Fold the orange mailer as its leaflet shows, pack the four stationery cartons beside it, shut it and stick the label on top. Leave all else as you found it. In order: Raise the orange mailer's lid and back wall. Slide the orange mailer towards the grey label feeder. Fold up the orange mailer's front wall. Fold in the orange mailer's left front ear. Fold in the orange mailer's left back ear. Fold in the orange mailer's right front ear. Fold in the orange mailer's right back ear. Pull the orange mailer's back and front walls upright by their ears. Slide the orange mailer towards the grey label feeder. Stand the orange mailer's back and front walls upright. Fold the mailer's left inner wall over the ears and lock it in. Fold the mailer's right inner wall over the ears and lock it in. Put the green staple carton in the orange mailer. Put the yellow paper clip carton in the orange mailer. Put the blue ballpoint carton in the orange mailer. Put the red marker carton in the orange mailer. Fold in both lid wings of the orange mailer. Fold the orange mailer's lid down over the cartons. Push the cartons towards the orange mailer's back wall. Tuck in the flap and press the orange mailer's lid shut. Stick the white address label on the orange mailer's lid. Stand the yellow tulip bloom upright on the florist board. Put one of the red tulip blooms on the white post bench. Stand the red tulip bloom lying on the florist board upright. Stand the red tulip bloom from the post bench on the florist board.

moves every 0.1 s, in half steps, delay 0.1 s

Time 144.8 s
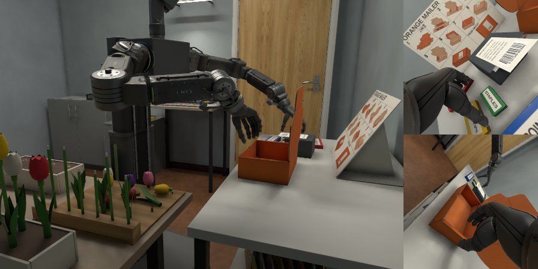C513 R534551473529595487551496586040t513513605i518566605m503566605r489566602l477568591e439512444 L603572584500600499420500559079t513507604i518415606m504415605r490414602l477415587e544500656

L497514501
hold
hold
hold
L491504492t500495500i500504500m500505500r500504500
L483510484
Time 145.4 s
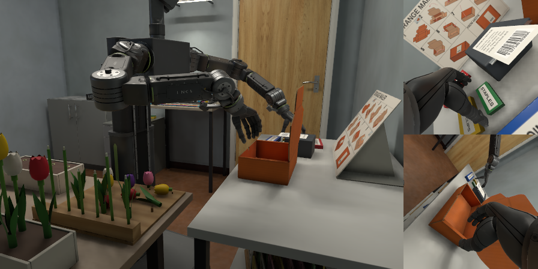C513 R534551473529595487551496586040t513513605i518566605m503566605r489566602l477568591e439512444 L603576584500600500418500557079t513507604i518415606m504415605r490414602l477415587e545501654

L481516483t500495500i500503500m500505500r500504500
L484520486t500496500i500503500m500505500r500505500
L491526492t500495500i500504500m500505500
L495530496m500505500r500505500l500498499
L498522499500498500500t500495500i500503500m500505500r500505500l500497499
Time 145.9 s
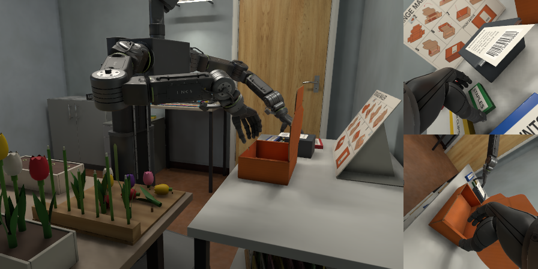C513 R534551473529595487551496586040t513513605i518566605m503566605r489566602l477568591e439512444 L600580581500600500418500557065t513499605i518421606m504423605r490421602l477415587e545503653

Lt500501500i500503500m500505500r500505500
Lt500501500i500503500m499500500r500505500
Li500503500r500505500
Li500503500m500499500r500505500
Li500503500r500505500
